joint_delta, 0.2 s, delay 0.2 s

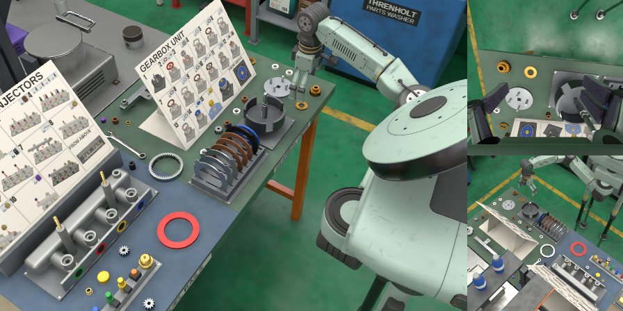R joints 103 111 -82 81 110 -100 -18, 511 -476 130, 0 0 -100, 0 100 0, 120. Torso joints 611. Base. Camera 194 622 1143, 29 -57 -77, -90 -45 -1

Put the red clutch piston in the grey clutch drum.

R502501508517503499507459
